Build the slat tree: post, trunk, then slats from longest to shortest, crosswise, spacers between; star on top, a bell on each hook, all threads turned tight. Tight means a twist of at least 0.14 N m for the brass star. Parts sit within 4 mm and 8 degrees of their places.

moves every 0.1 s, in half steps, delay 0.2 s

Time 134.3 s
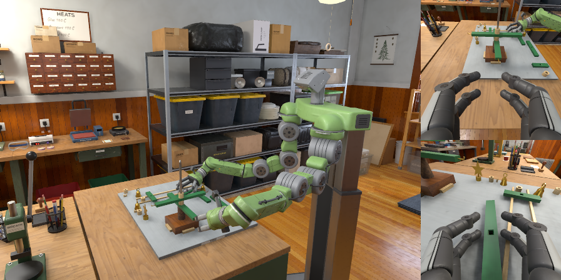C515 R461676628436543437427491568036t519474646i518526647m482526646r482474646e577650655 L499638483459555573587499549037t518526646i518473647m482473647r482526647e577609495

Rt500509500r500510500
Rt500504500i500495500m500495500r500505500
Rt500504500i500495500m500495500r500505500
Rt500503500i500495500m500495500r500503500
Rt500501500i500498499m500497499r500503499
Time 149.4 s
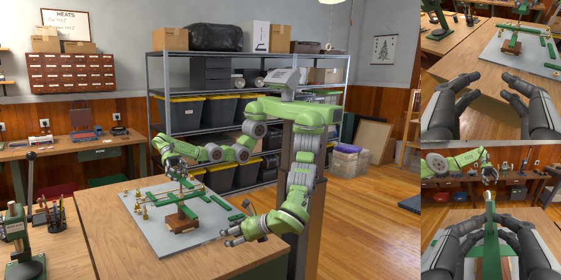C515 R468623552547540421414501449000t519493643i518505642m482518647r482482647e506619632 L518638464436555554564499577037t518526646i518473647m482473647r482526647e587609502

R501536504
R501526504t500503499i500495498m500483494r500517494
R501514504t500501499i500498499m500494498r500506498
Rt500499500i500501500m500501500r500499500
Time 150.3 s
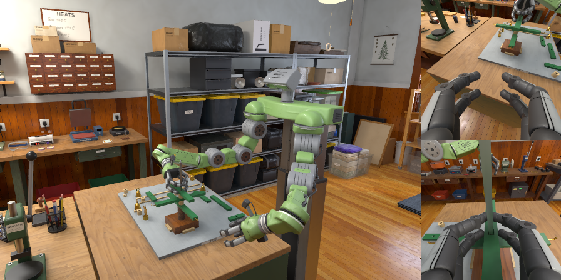C515 R468636552547541421414501449001t519490643i518507642m482521647r482479647e508625633 L518638464436555554564499577037t518526646i518473647m482473647r482526647e587609502

Rt500488502i500515503m500505499r500496499
Rt500491502i500511503m500501500r500498500
hold
Ri500503501
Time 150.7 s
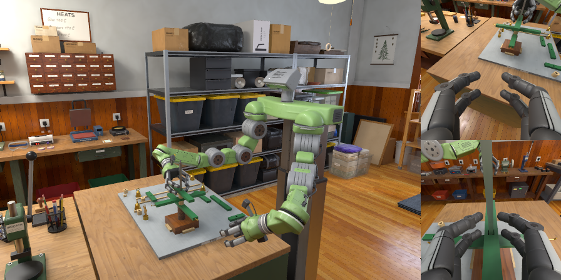C515 R468636552547540421414501449030t519477646i518523646m482527647r482474646e508626633 L518638464436555554564499577037t518526646i518473647m482473647r482526647e587609502

Rt500499500
hold
Ri500501500
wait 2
R491486518t500498500i500501500m500501500
R481470536501500502500i500501500
R471450552501502502500
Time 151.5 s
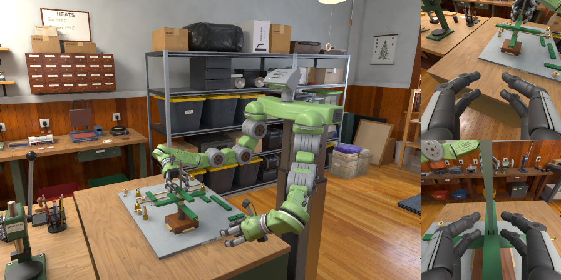C515 R468636552547540421414501449035t519475646i518526647m482526647r482473647e507625633 L518638464436555554564499577037t518526646i518473647m482473647r482526647e587609502

R464442561502508499500i500499500m500499500r500501500e479468524
R448454570503524501500t500504499i500494498m500493498r500507498e489490535
R435480575505540503500t500502500i500499500m500499500r500501500e503518546 Le497498499
R429502577505552503500m500501500
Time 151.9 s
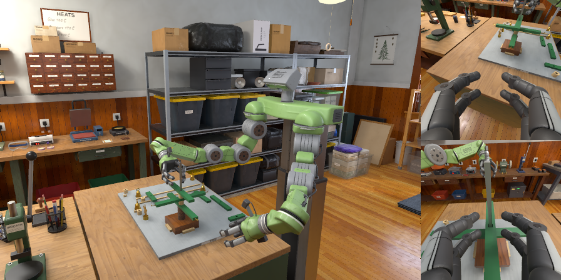C515 R462627561544541420412501452038t519473646i518526647m482526647r482474647e505620637 L518638464436555554564499577037t518526646i518473647m482473647r482526647e587609502

R427516577505556503500
R428534575505554503500
R433548569504550501500
R435560564506548500500
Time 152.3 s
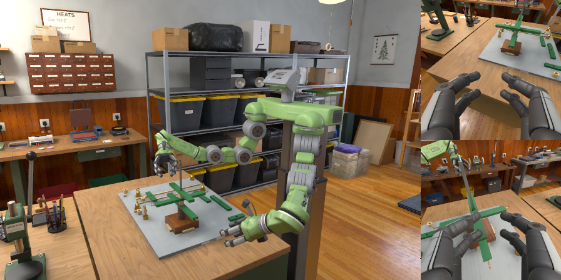C515 R444627579509546412401500490034t519475646i518525647m482525647r482475647e509629649 L518638464436555554564499577037t518526646i518473647m482473647r482526647e587609502

R436566562506548500500
R436566562506548500500
R436564562504548501500
R436566562504550501500
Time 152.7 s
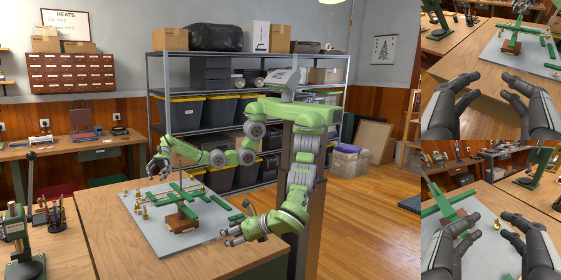C515 R430638591482549415402501521035t519475646i518525647m482526647r482475647e513635653 L518638464436555554564499577037t518526646i518473647m482473647r482526647e587609502

R438568561506548498500
R441566558506546498500
R445562550504542499500
R465556533504528499500
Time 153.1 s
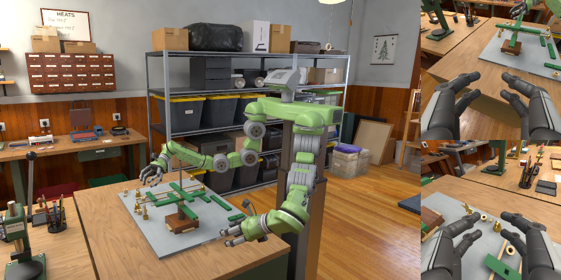C515 R414654606452553430417500556035t519475646i518525647m482526647r482475647e518644656 L518638464436555554564499577037t518526646i518473647m482473647r482526647e587609502

R484544516502514499500
R497526505
R503510501
hold
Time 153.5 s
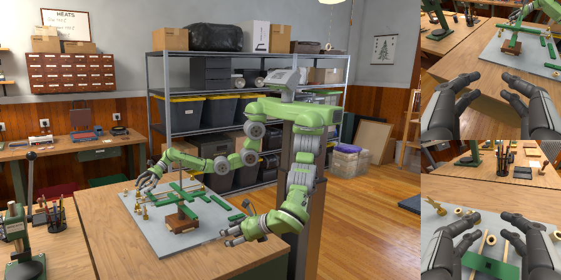C515 R407664612442555439428500569035t519475646i518525647m482526647r482475647e519646656 L518638464436555554564499577037t518526646i518473647m482473647r482526647e587609502

hold
hold
hold
R500500500
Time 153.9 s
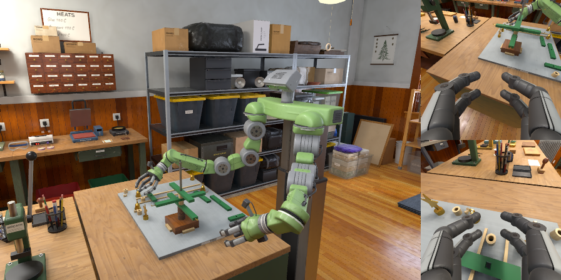C515 R407665612442555440428500570035t519475646i518525647m482526647r482475647e519647656 L518638464436555554564499577037t518526646i518473647m482473647r482526647e587609502

hold
R502500499
hold
hold
hold
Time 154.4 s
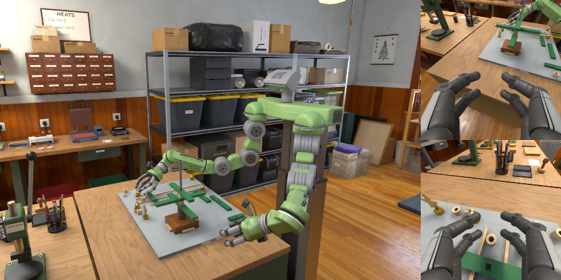C515 R407666612442555440428500570035t519475646i518525647m482526647r482475647e519647656 L518638464436555554564499577037t518526646i518473647m482473647r482526647e587609502

R501512504
R501526504
R503532503500502500500
R503530503
R503528503
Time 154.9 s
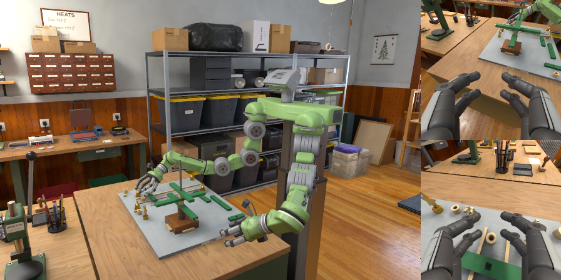C515 R407669612442555440428500570035t519475646i518525647m482526647r482475647e520648656 L518638464436555554564499577037t518526646i518473647m482473647r482526647e587609502

R501520502
R501512502
hold
hold
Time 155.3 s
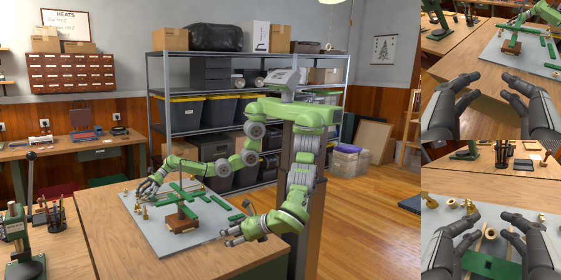C515 R407675612441555440429500570035t519475646i518525647m482526647r482475647e521650656 L518638464436555554564499577037t518526646i518473647m482473647r482526647e587609502

Rt500502500i500497500m500497500r500503500
Rt500508500i500495500m500495500r500506500
Rt500504500m500495500r500502500
Rt500505500i500495500m500495500r500501499
Rt500504500i500495500m500495500
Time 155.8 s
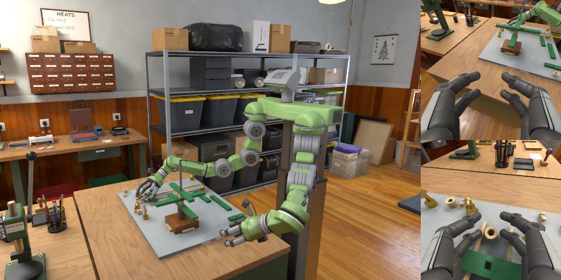C515 R407675612441555441429500570027t519479646i518522647m482522647r482476648e521650656 L518638464436555554564499577037t518526646i518473647m482473647r482526647e587609502

Rt500502500i500498500m500498500r500503499
Rt500503499i500495498m500494498r500508498
Rt500506497i500490496m500489496r500514496
Rt500501500i500498500m500498500r500503500
